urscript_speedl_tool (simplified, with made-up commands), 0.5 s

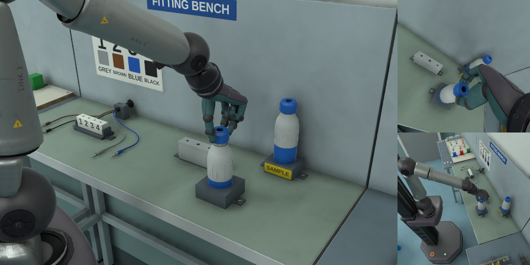R 35 437 856, -1 100 -1, 64 1 77, 34, tips 15 21 125, 24 69 126, 6 70 125, -10 42 56, -22 41 51. Base. Camera 604, -1 45 89, 100 3 0

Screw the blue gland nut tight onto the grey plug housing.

speedl(in_tool([-0.002, 0.000, 0.000, 0.01, 0.02, 1.00]), a=5)
rq_move(205)
set_thumb([0.000, 0.000, 0.000])
set_index([0.000, 0.000, 0.000])
set_middle([0.000, 0.000, 0.000])
set_ring([0.000, 0.000, 0.000])
set_little([0.000, 0.000, 0.000])
set_base([0.000, 0.000, 0.000])
